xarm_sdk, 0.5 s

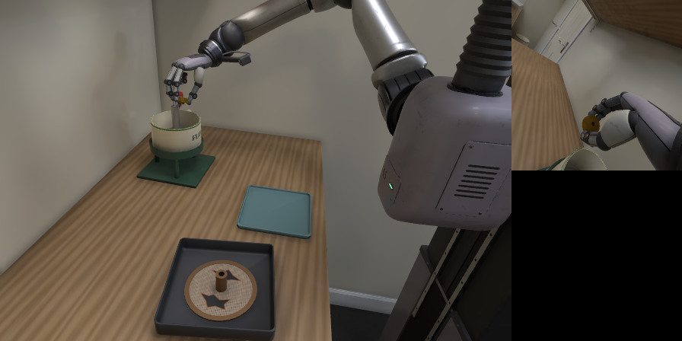R 545 -235 1099, 18 36 -91, 70 60 38, 24, tips 12 20 104, 20 55 106, 5 57 105, -8 36 47. Base. Camera 329 475 1359, 4 -85 -52, -99 -9 7
arm.set_servo_cartesian([544.8, -235.3, 1099.1, 157.5, -8.3, 134.2])
arm.set_gripper_position(249)
arm.move_thumb(11.7, 19.8, 104.5)
arm.move_index(19.8, 55.4, 105.9)
arm.move_middle(5.1, 56.6, 105.4)
arm.move_ring(-8.4, 35.8, 46.6)
base.move(0.0, 0.0, 0.0)

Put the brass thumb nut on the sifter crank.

arm.set_servo_cartesian([584.9, -306.1, 1098.6, 175.5, 0.7, 157.9])
arm.set_gripper_position(95)
arm.move_thumb(12.7, 30.7, 102.3)
arm.move_index(18.9, 49.3, 104.5)
arm.move_middle(5.0, 52.3, 104.0)
arm.move_ring(-8.4, 35.9, 46.5)
